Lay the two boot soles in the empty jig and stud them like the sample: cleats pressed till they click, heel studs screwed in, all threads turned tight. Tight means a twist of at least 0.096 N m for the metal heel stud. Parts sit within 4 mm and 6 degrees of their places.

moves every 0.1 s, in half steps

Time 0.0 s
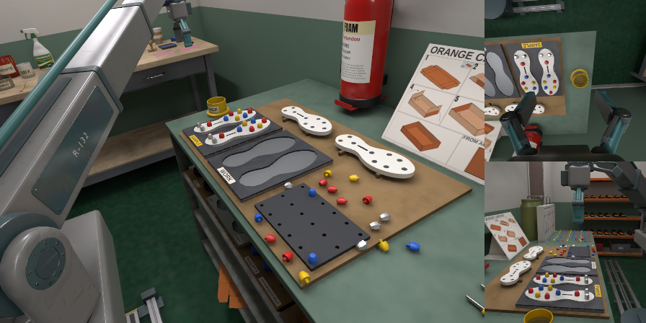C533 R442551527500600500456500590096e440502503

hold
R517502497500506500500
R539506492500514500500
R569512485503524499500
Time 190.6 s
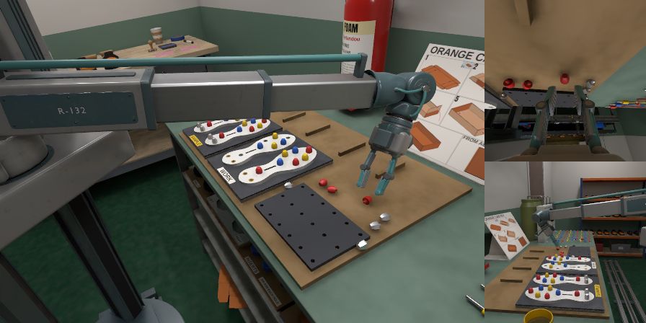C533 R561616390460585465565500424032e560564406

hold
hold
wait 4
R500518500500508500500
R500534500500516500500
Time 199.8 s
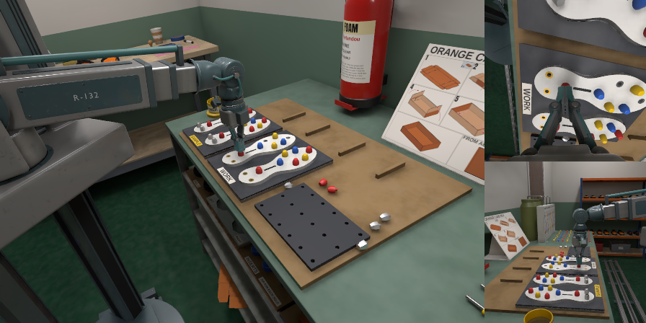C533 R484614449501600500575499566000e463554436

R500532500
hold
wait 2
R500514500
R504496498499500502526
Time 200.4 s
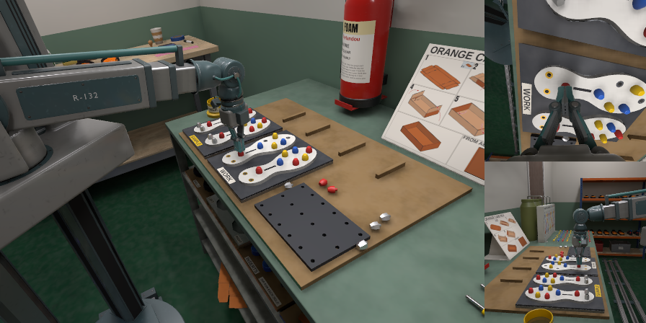C533 R484614449501600500575499566000e463554436

R520484484500496500500
R542476468501490498500
R568474447502480497500
R591480430502470497500
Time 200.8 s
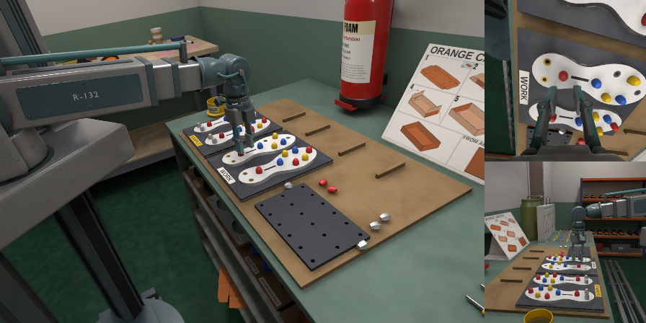C533 R490611445501600501572498570032e468551432

R603488419499464497500
R606494414499462497500
R606498414498460496500
R608500415497460498500
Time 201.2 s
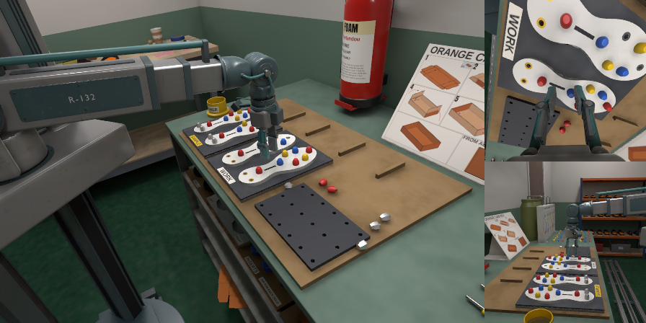C533 R505610432502600502557497582032e483550420

R609502414497458498500
R609506414497458501500
R606510414497456501500
R605514416497456501500
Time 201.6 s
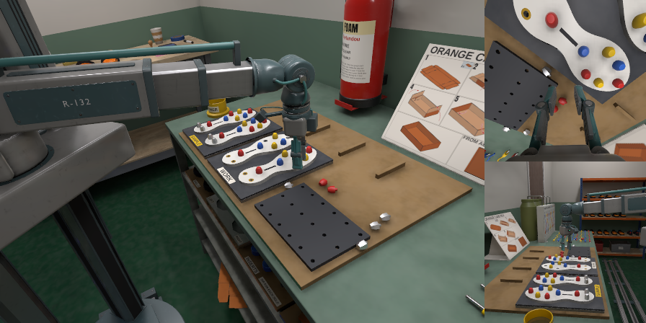C533 R526610416502600501532498595032e501551409

R596520422497458501500
R584524433499464502500
R561526451498476503500
R539526470
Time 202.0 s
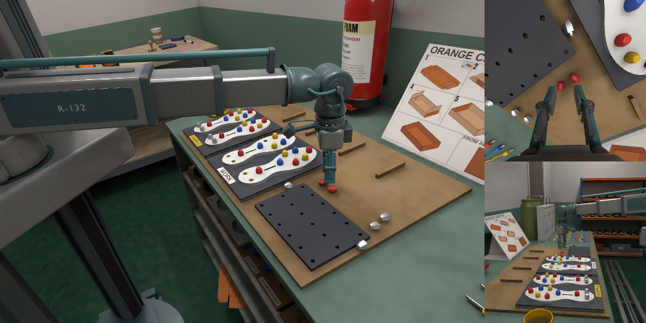C533 R541614404501600501511499599032e516554399

R517518485
R506510494
hold
hold
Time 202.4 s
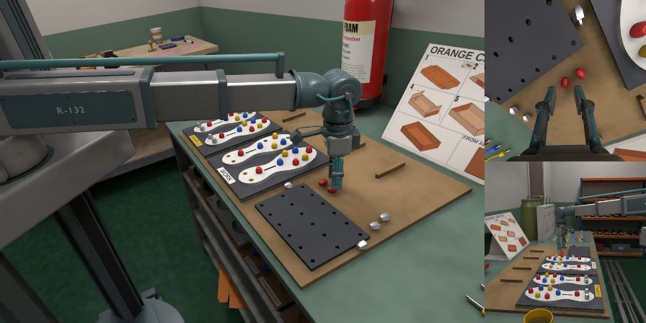C533 R543616402500600500509500600032e519556398

hold
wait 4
R503516499500496500500
R504532501500494500500
R504538501
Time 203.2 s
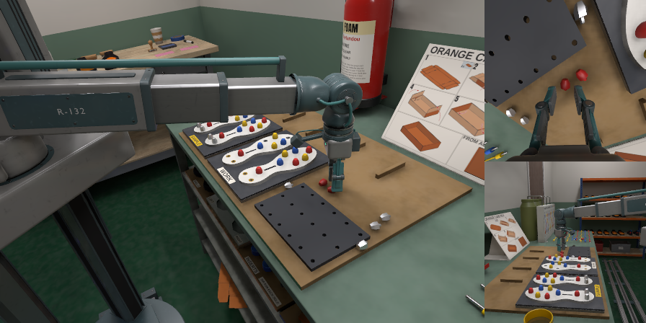C533 R544620402500600500507500600032e519558398

R504532501
R502524501500498500500
R500516500
R500510500
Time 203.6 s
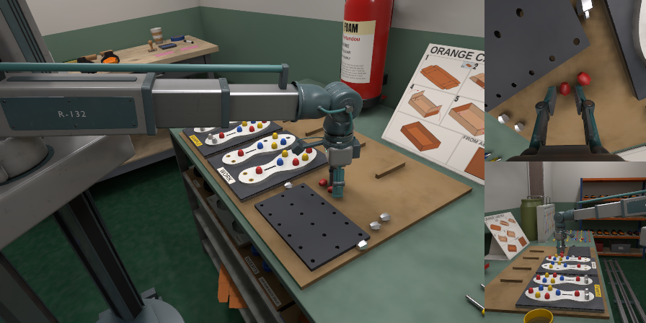C533 R544624402500600500506500600032e520562398

hold
hold
R500500500500500500468
hold
hold
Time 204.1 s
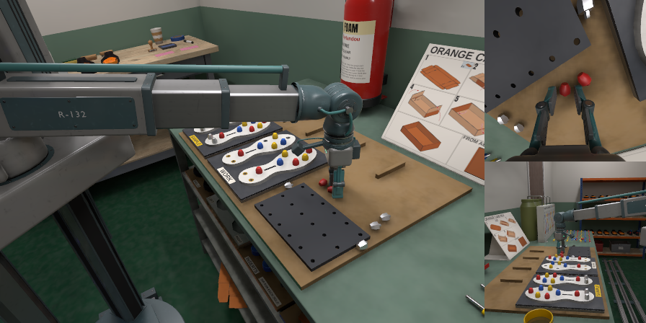C533 R544624402500600500506500600029e520563398

hold
hold
hold
hold
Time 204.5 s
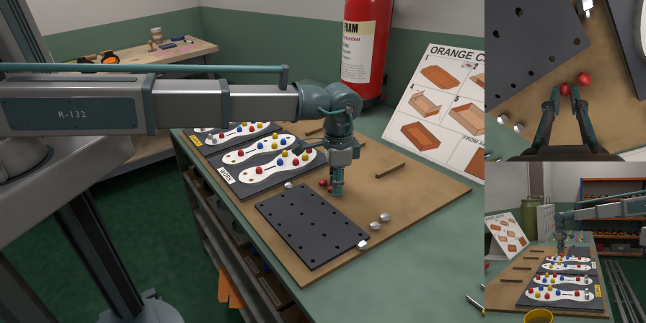C533 R544624402500600500506500600017e520563398

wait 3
R500494500
R501488498500502500500
R505480492500512500500
R511480483501522498500
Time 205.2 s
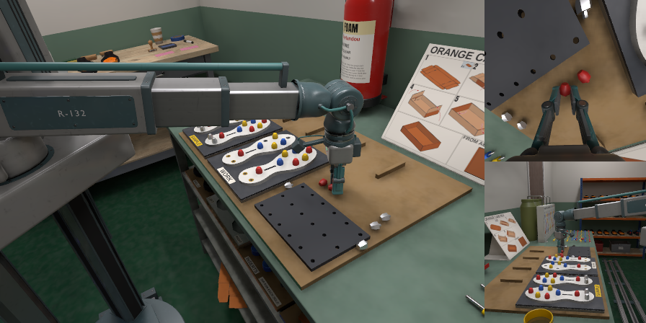C533 R545622401500600500510500600017e520561398

R516488475501532498500
R519498472501538498500
R518510476500532500500
R512516482499522502500
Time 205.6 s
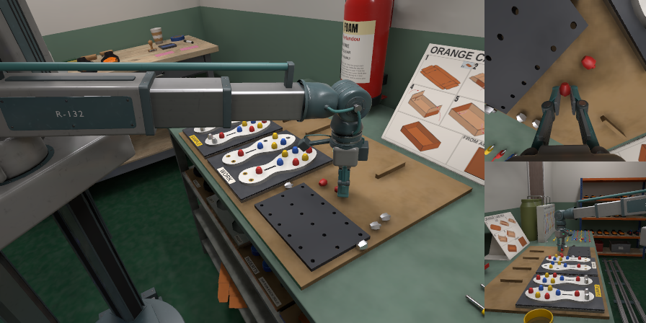C533 R548621397501600500529499596017e522560394

R507518490499512502500
R503516495
hold
R500504500500500500512
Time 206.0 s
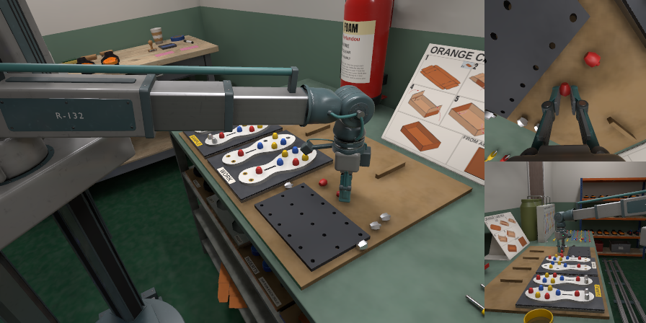C533 R548624396500600500532500595017e524563393

hold
hold
hold
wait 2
R500490500
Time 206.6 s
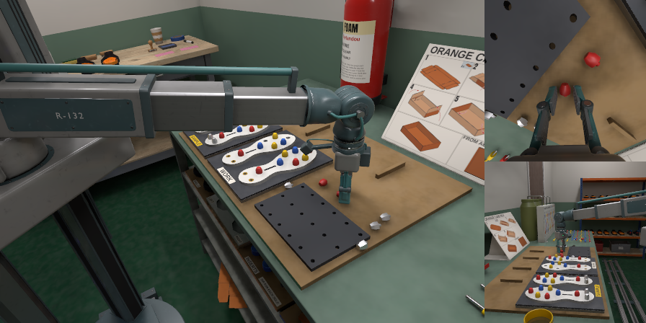C533 R548624396500600500532500595029e524563393

R500480500498500499500
R500474500495502490500
R500474500490502479500
R498478499486504470500
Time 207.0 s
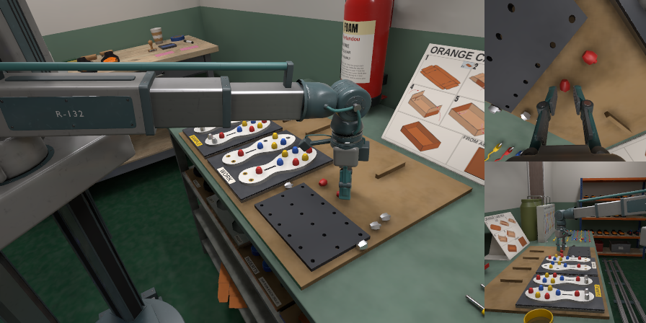C533 R548620396505600497533501594029e521560394

R497480501485504461503
R494484501484502459500
R491484503483500456500
R489486502486498455500
